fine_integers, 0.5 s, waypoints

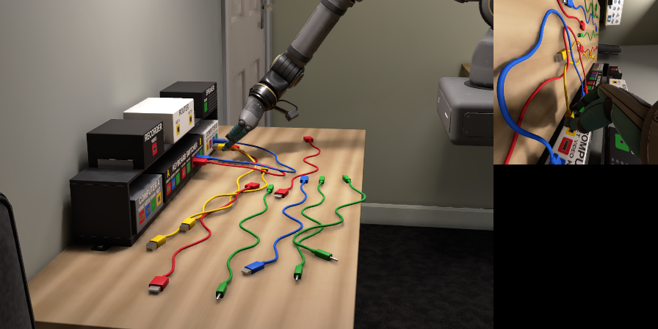R 617 -10 800, 66 1 -75, 0 100 2, 3, tips 12 28 105, 13 50 107, 5 38 52. Base. Camera 320 1387 1165, 17 -95 -28, -98 -18 -1
61698,-951,80000,75,24163,183,330,1209,2794,10489,1291,5005,10658,523,3763,5246,0,0,0

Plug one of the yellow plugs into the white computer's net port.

61784,-926,80021,95,24136,177,0,1109,3893,10189,1493,3776,10241,521,3749,5293,-21,-41,0
